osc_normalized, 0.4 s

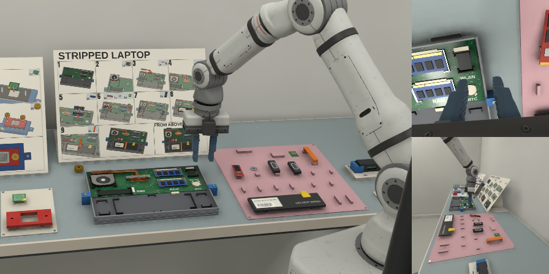R 599 151 74, -6 2 -100, -32 -95 0, 30. Base. Camera -715 975 923, 75 -47 -46, -49 -87 8

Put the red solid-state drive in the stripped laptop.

[0.035, -0.547, -0.074, 0.026, 0.104, -0.098, 0.45, 0.000, 0.000, 0.000]
